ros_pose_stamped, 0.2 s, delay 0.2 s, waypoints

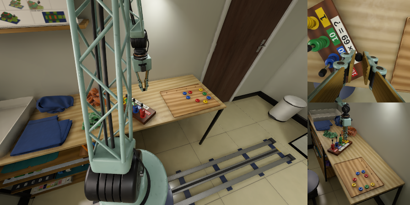R -190 -569 200, -2 0 -100, -100 1 2, 18. Base. Head -108 44. Camera -45 132 727, -22 -69 -69, -95 31 0
pose: {position: {x: -0.1900, y: -0.5692, z: 0.2003}, orientation: {x: 0.704, y: -0.710, z: -0.009, w: 0.006}}
gripper: {position: 0.0175}
base: {forward: 0.0000, left: 0.0000, turn_left: 0.000}
head: {pan: -1.883, tilt: 0.767}

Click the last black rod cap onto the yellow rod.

pose: {position: {x: -0.0838, y: -0.6080, z: 0.2093}, orientation: {x: 0.706, y: -0.708, z: 0.002, w: 0.001}}
gripper: {position: 0.0000}
base: {forward: 0.0003, left: 0.0000, turn_left: 0.000}
head: {pan: -1.878, tilt: 0.767}
